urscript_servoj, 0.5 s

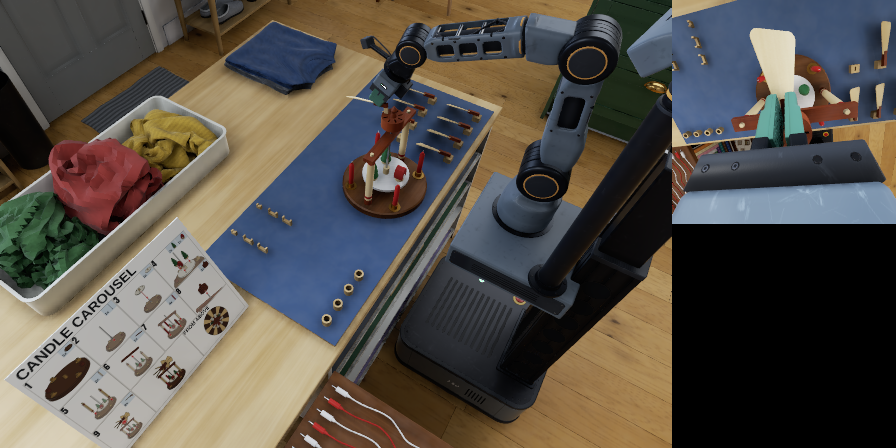R joints -8 -1 111 -5 46 11, 491 49 318, 41 -1 -91, -1 -100 0, 7. Torso joints 474. Base. Camera 66 910 1083, 32 -50 -81, -84 -54 0
servoj([-0.1397, -0.0221, 1.9448, -0.0866, 0.8073, 0.1936])
rq_move(237)
set_torso([0.474])
set_base([0.000, 0.000, 0.0000])

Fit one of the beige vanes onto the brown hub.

servoj([-0.1574, -0.1294, 2.1115, -0.1714, 0.5636, 0.2750])
rq_move(255)
